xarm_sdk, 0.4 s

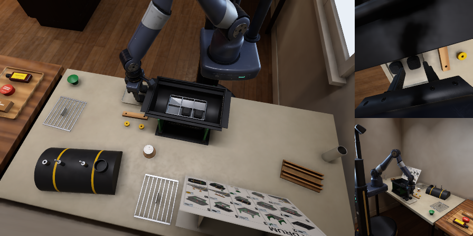R 261 -406 822, -1 0 -100, 98 -18 -1, 49. Base. Camera 818 -218 1630, -47 0 -88, -3 100 1
arm.set_servo_cartesian([261.2, -405.8, 821.7, -179.7, 0.0, 79.9])
arm.set_gripper_position(382)
base.move(0.0, 0.0, 0.0)

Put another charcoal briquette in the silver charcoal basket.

arm.set_servo_cartesian([261.8, -406.2, 792.7, -179.7, 0.0, 80.3])
base.move(0.1, 0.1, 0.0)
